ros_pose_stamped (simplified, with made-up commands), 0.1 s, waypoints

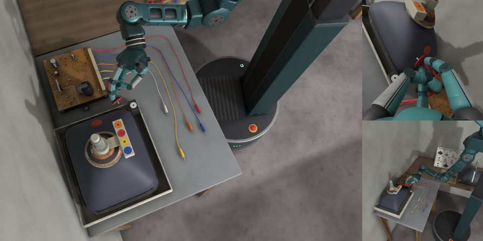R 552 258 185, 51 69 -52, 84 -53 11, 20, tips 0 30 106, 11 6 156, -11 6 156. Base. Camera 434 658 1066, -8 -32 -94, -99 9 5
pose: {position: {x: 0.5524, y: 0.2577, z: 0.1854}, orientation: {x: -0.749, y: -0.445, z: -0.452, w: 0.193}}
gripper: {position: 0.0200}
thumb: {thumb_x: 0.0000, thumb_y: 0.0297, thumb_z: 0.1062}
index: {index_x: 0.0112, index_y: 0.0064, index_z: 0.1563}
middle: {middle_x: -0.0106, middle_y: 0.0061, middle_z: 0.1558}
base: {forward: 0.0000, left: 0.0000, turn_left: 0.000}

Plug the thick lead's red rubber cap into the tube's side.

pose: {position: {x: 0.5651, y: 0.2595, z: 0.1850}, orientation: {x: -0.725, y: -0.462, z: -0.484, w: 0.164}}
gripper: {position: 0.0054}
thumb: {thumb_x: 0.0000, thumb_y: 0.0297, thumb_z: 0.1050}
index: {index_x: -0.0033, index_y: -0.0019, index_z: 0.1486}
middle: {middle_x: 0.0023, middle_y: -0.0017, middle_z: 0.1487}
base: {forward: 0.0004, left: 0.0000, turn_left: 0.000}
